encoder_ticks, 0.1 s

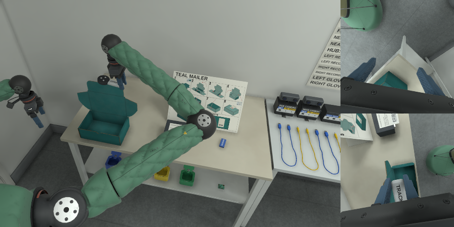R joints 124 68 -97 112 107 -115 -25, 623 -441 1148, -3 -14 -99, -94 34 -2, 29. L joints 86 31 -73 115 97 -96 3, 634 -21 961, -7 -16 -98, 99 14 -9, 100. Torso joints 515. Base. Camera -366 -467 1891, 71 -15 -69, -17 -98 5
3459,2818,945,3320,3261,745,1760,29,3026,2401,1216,3358,3157,958,2081,100,515,0,0,2048

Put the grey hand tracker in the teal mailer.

3433,2817,938,3379,3280,799,1828,19,3026,2400,1215,3357,3157,958,2081,100,515,0,0,2048
